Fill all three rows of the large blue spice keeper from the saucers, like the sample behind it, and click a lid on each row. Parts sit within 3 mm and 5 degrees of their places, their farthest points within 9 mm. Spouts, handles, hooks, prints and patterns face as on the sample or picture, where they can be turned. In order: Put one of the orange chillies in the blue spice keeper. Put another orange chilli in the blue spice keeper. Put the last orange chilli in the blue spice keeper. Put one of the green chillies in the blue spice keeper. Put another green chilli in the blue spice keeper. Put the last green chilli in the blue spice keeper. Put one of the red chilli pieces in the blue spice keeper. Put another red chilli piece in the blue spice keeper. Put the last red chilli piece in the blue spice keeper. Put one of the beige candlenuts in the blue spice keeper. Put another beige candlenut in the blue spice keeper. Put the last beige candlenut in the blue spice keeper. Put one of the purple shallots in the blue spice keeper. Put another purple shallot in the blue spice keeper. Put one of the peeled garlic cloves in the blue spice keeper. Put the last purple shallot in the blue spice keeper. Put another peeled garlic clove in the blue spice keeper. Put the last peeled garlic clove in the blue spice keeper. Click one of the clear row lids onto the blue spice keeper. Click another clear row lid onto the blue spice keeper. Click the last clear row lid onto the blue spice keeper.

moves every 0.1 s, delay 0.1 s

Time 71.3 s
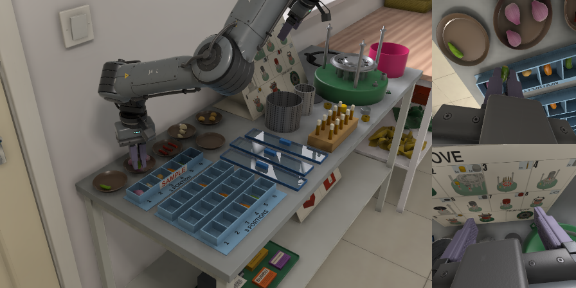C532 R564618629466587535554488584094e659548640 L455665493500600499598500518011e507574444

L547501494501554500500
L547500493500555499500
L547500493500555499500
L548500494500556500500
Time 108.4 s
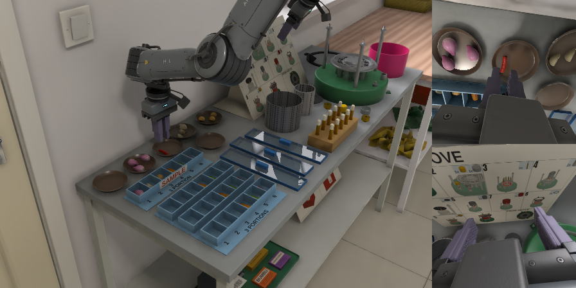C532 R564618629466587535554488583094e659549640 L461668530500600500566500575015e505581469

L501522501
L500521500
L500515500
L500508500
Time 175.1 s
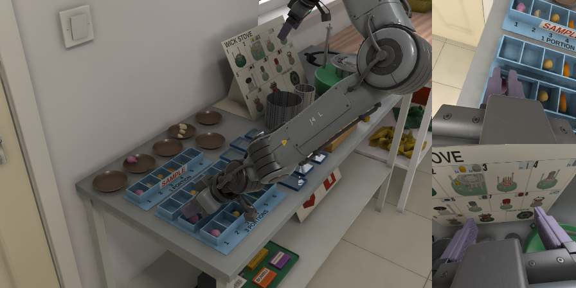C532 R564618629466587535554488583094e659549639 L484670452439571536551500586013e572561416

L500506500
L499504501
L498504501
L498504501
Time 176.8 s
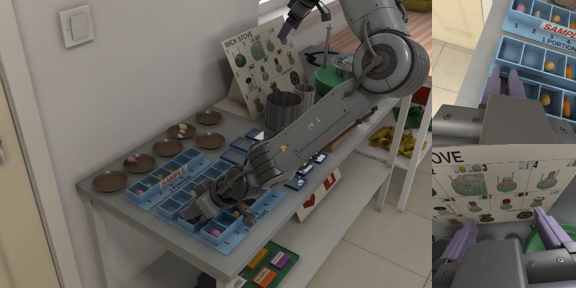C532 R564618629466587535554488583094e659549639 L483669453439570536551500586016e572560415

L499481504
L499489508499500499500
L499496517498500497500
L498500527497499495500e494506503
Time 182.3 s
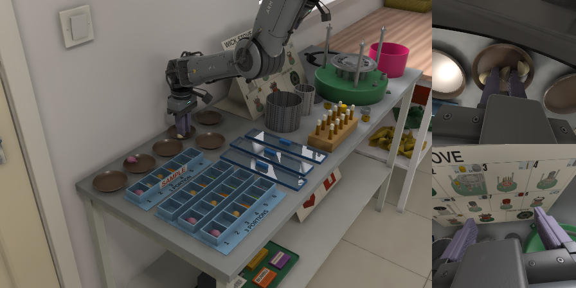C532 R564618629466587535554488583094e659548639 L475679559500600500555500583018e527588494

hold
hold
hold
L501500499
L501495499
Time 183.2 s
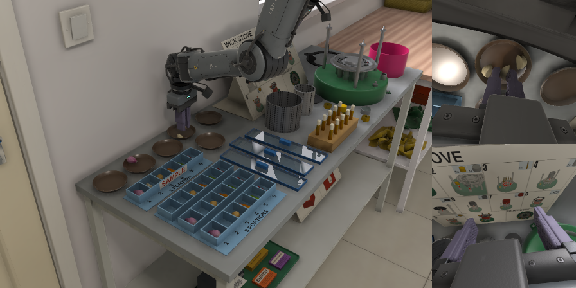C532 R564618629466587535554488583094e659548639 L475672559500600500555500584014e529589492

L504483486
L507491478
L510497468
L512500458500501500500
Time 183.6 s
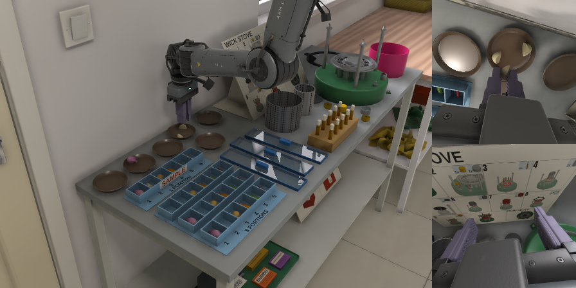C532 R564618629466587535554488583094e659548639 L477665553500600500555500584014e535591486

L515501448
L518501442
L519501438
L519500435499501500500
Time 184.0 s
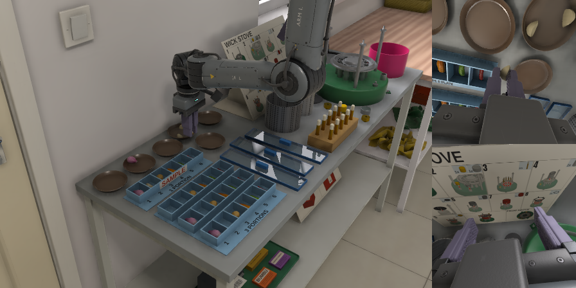C532 R564618629466587535554488584094e659548639 L484665528500600500556500583014e553592468

L520500434
L520500433
L520501434500501499500
L520501434
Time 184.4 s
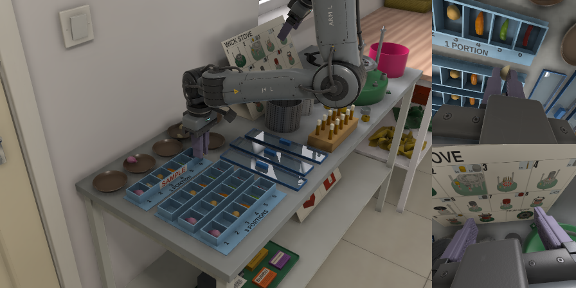C532 R564618629466587535554488584094e659548639 L493664498500600500557500582014e573587461

L519500435
L519500436e523492505
L517500441e515495505
L515500446e508496499
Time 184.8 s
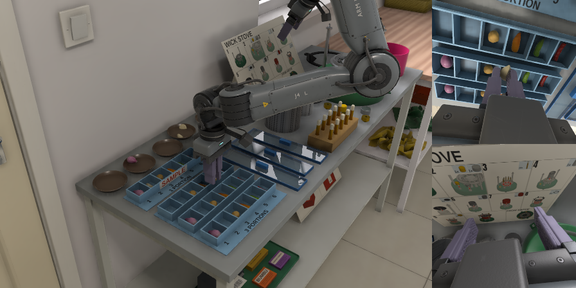C532 R564618629466587535554488583094e659549639 L502665470500600500557500582014e584583464

L513502456500501500500e503497489
L510504464e501497484
L507506473
L505508484
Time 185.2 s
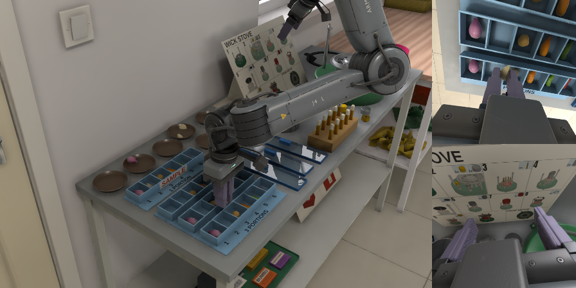C532 R564618629466587535554488583094e659549639 L506665453500600500558500581014e584582460

L503507492
L501505496
hold
hold
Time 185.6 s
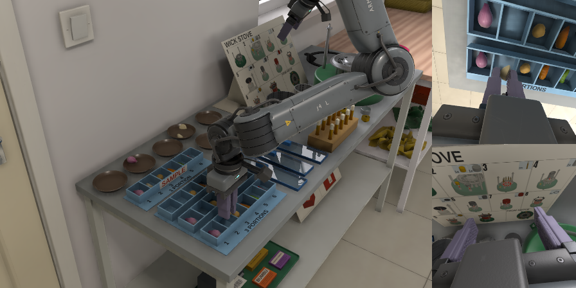C532 R564618629466587535554488583094e659549639 L508668448500600500558500581014e585581457

hold
hold
L501502499
L502505499
L501510499
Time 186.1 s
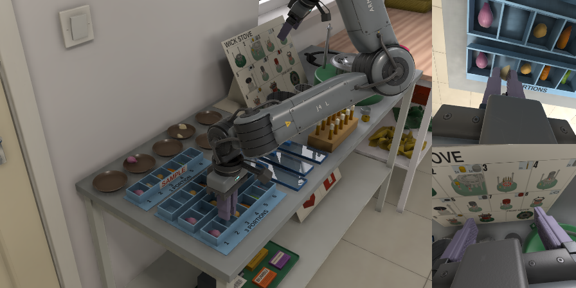C532 R564618629466587535554488583094e659549639 L508669448500600500558500581014e585581457

L500515499500499500500
L500517499
L501516500
L501511500
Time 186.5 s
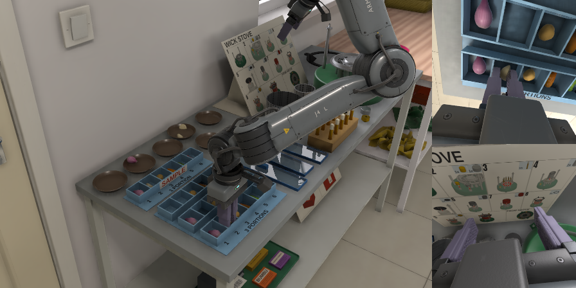C532 R564618629466587535554488583094e659549639 L508676448500600500558500582014e584581454

L500506500500500501503
hold
hold
hold
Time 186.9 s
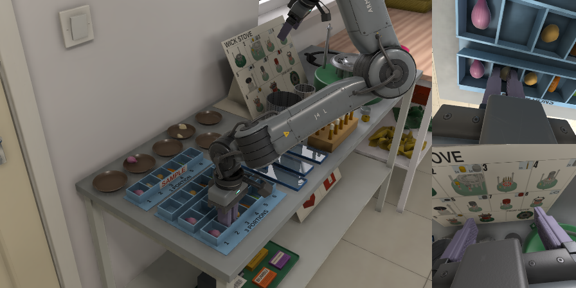C532 R564618629466587535554488583094e659549639 L508678448500600500558500582014e584580452

hold
hold
hold
L500497500
L500492500
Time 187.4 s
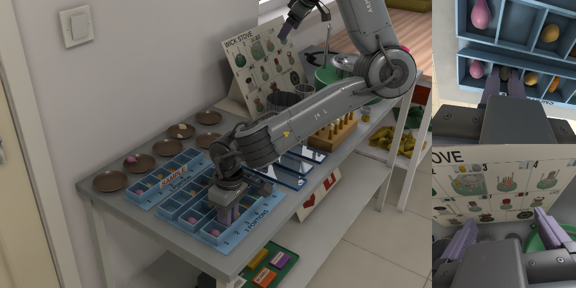C532 R564618629466587535554488583094e659549639 L508678448500600500558500582017e584580452

L500485500
L499478500500500499505
L499476501
L498478502500500500500
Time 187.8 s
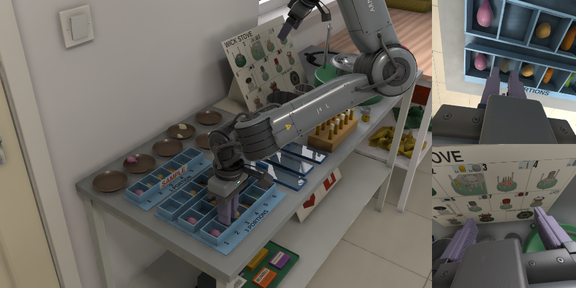C532 R564618629466587535554488583094e659549639 L508669448500600500558500582017e585581456

L496485504
L491493509
L483498517499500499500
L475500525
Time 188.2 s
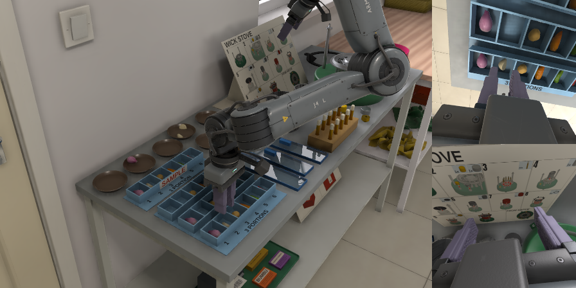C532 R564618629466587535554488583094e659549639 L505665451500600500557500582022e584582460

L467500533499499499500
L461500539499499498500
L456500544499499498500
L453500547
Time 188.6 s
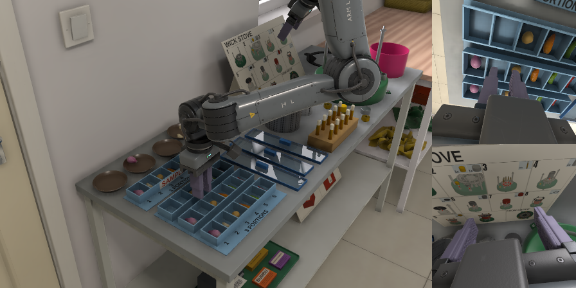C532 R564618629466587535554488583094e659549639 L490665466503600498557500582022e572588464

L452500547499499499500
L453500547499499498500
L452499548499499498500
L453499548499499499500
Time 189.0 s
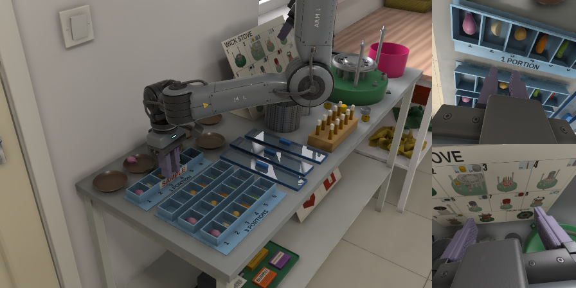C532 R564618629466587535554488583094e659549639 L467665490506600496555500583022e545592471

L455500546499499499500
L457500543499499499500
L462499538500499499500
L469499531500499499500
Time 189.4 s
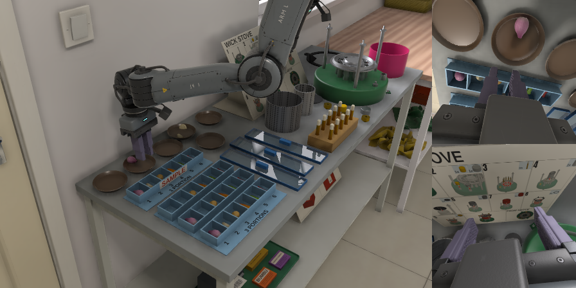C532 R564618629466587535554488583094e659549639 L448665508508600495554500584022e522588478

L478500522
L485500515
L492500509500500500500
L497500504
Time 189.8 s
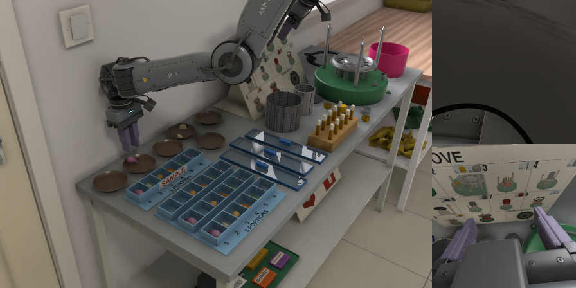C532 R564618629466587535554488583094e659549639 L441665516509599494553500585022e512584483

L499500501
hold
hold
L501501499500499500500
L504504498500497500500
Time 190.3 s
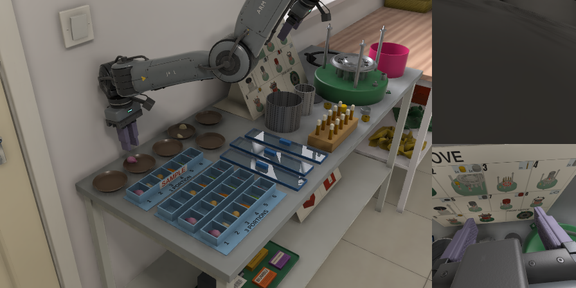C532 R564618629466587535554488583094e659549639 L440665516509599495553500585022e512584483

L508508497500494500500
L510513497500493500500
L509516497500495500500
L506516498500496500500
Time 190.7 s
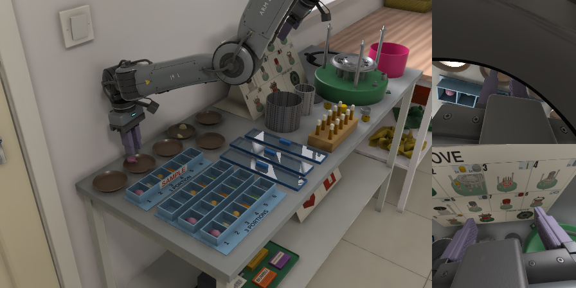C532 R564618629466587535554488583094e659549639 L443668515509599495547500588022e514585482

L503516498
L501514499
L501509499
L500504500
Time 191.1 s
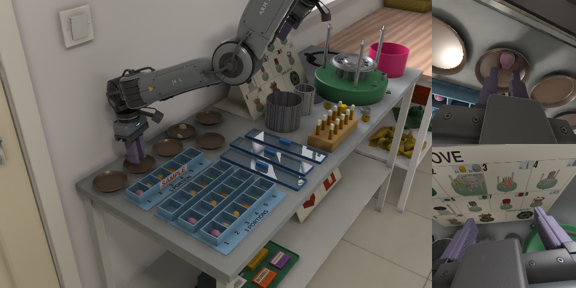C532 R564618629466587535554488583094e659549639 L445675514509599495544500590022e514585481

L500502500
hold
hold
L500500501500500500488
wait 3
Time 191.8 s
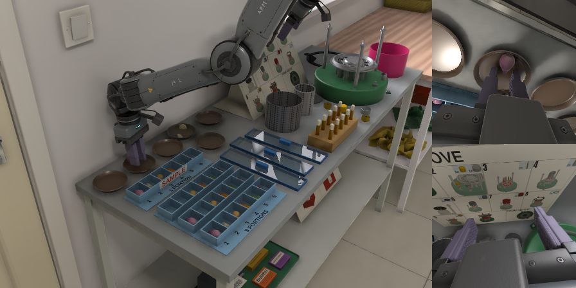C532 R564618629466587535554488583094e659549639 L445676514509599495544500590022e513585481

hold
hold
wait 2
L500497499
L500493500
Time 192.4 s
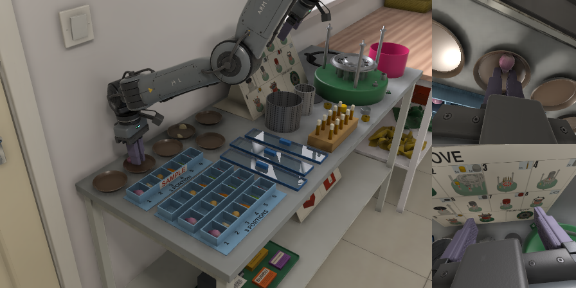C532 R564618629466587535554488583094e659549639 L445676514509599495544500590012e513585481

L500486500
L500479500
L501475499500501500500
L502475498500503500500
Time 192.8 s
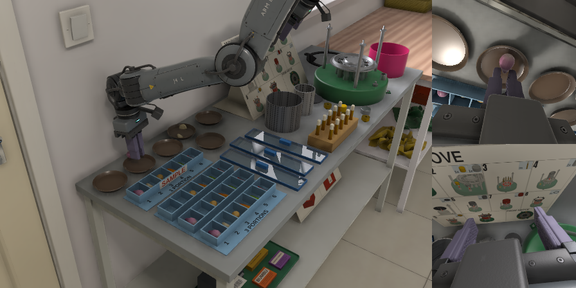C532 R564618629466587535554488583094e659549639 L445669514509599495544500590012e517587481

L502479495500508500500
L503485492499513499500
L506492488499519498500
L508497485499526498500
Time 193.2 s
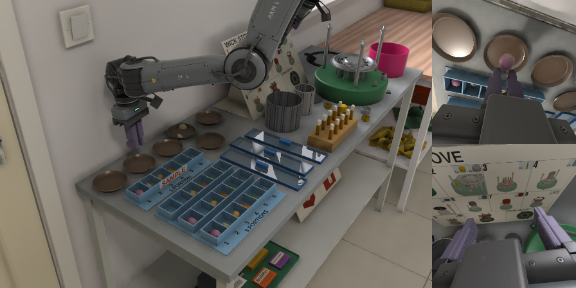C532 R564618629466587535554488583094e659549639 L446661512509599494554500584012e520588481

L511500479498533498500
L512500475497540498500
L512500471496546498500
L513500469496549499500e503499468
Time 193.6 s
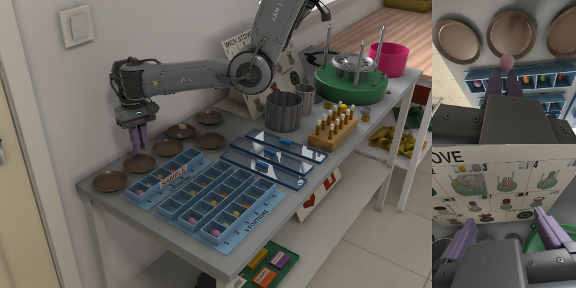C532 R564618629466587535554488583094e659549639 L451660504507599487587500549012e522588475

L513500469496551500500
L512500468496552500500
L512500468496552500500
L513500469496551501500
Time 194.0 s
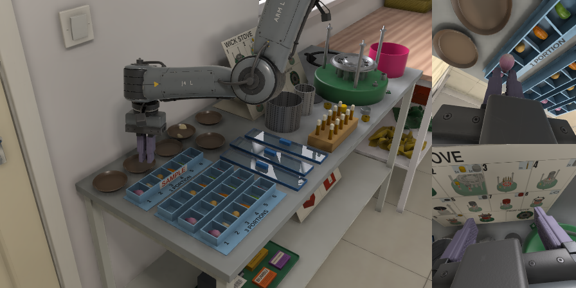C532 R564618629466587535554488583094e659549640 L456660490493598480596501473012e523586456

L514500471497552502500e488452421
L514500472498552502500e485441427
L513500474499551503500e481434439
L512500476500549504500e480434453
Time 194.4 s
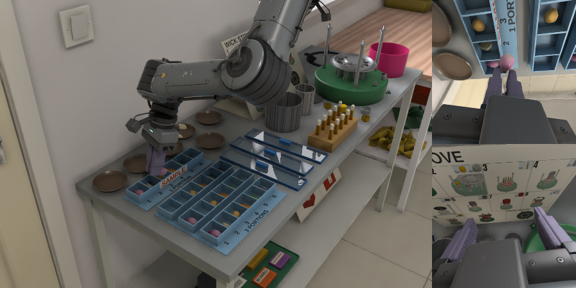C532 R564618629466587535554488584094e659549639 L462660477477596486548499413012e518567424

L511499479501545504500e482442468
L510499482502540503500
L508501485502533503500
L507504487501526502500
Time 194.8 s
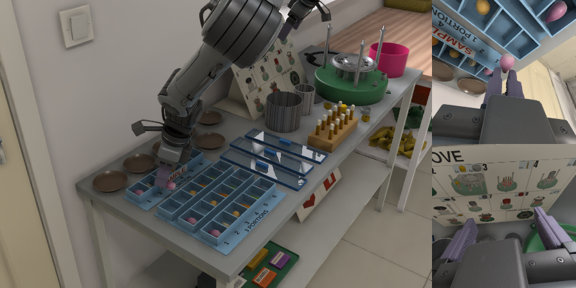C532 R564618629466587535554488584094e659549639 L468660466469595507476500403012e509539408

L506507491501519501500
L503508495501512501500
L501507497501506501500
L501505499
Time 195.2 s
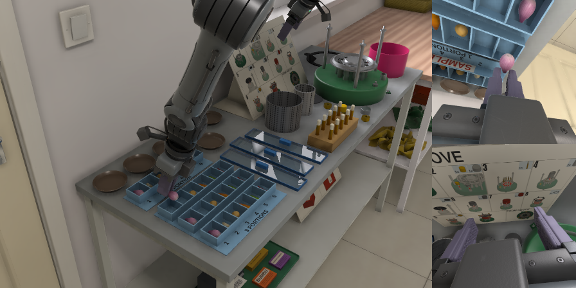C532 R564618629466587535554488583094e659549639 L470663463470594516453500412012e508537407

L500502500500501500500
hold
hold
L500501500502500505500
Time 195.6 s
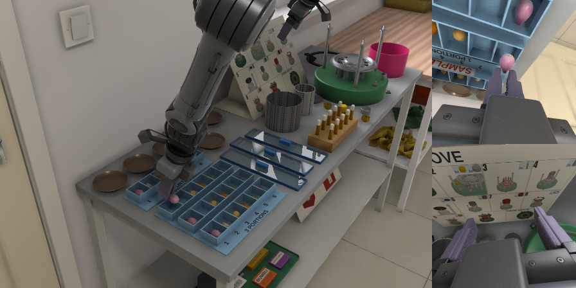C532 R564618629466587535554488583094e659549639 L470664463470594517451500413012e508537407

L500502500506500510500
L502505500509500515500
L501507500511500519500
L501509500511500520500
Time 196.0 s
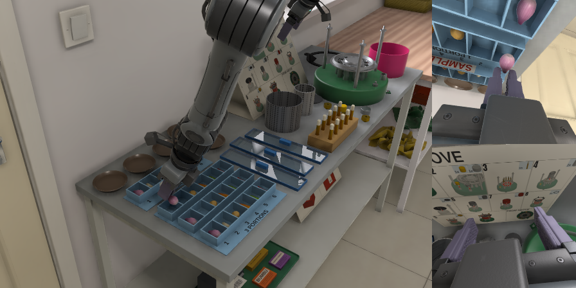C532 R564618629466587535554488583094e659549639 L470665463455586526450500413012e517543406

L501510500510500518500
L501510500507500512500
L500508500503500507500
L499506500
